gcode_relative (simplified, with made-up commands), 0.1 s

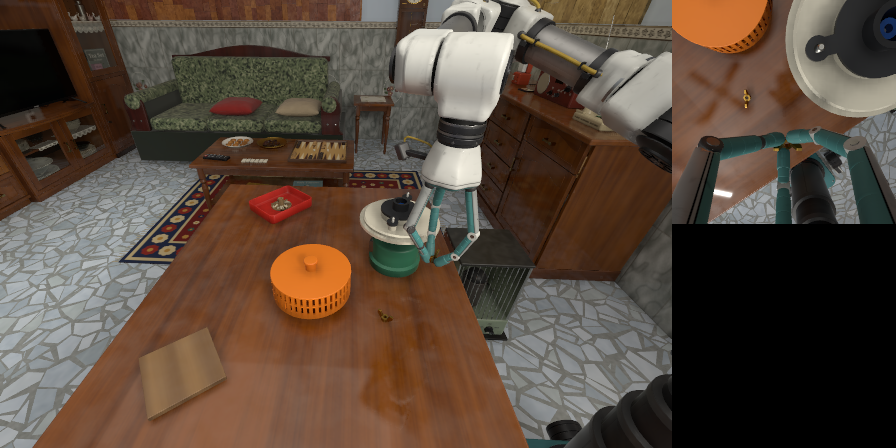R 404 -168 129, 1 0 -100, -92 -39 -1, 6, tips 0 -6 199, 9 5 199, -12 6 200. Base. Camera 549 249 470, 4 -83 -56, -100 -5 0

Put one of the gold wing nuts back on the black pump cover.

G91 G1 X1.9 Y-17.6 Z14.9 A0.0 B0.1 C5.4 S0.0
